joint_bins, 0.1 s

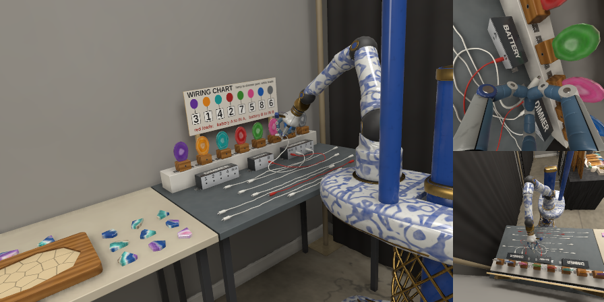R joints 52 39 43 102 -13 13 35, 655 -124 977, 62 14 -77, 57 -76 31, 0, tips 0 -9 133, 5 3 130, -7 7 134. Torso joints 543. Base. Camera -491 943 1347, 81 -52 -26, -56 -82 -11

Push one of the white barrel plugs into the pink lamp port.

116 132 111 120 131 123 138 26 128 128 128 127 127 127 128 128 128 128 128 128 128
